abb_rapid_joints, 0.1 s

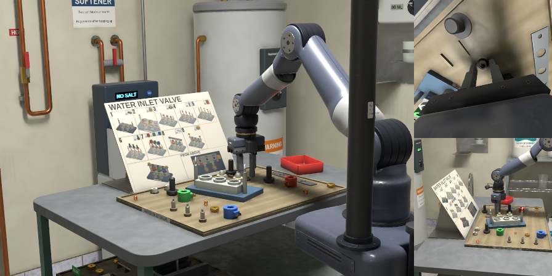R joints -5 56 64 0 60 5, 619 52 30, 0 0 -100, 0 -100 0, 30. Torso joints 544. Base. Camera -988 910 501, 90 -40 -19, -41 -91 -2
MoveAbsJ [-5.2,55.7,64.4,0.0,59.6,5.3], vmax, fine, tool0;
g_MoveTo 30.2;
Set_torso [543.6];
Set_base [0.0,0.0,0.0];

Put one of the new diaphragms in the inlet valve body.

g_MoveTo 11.2;
Set_base [0.1,0.0,0.0];
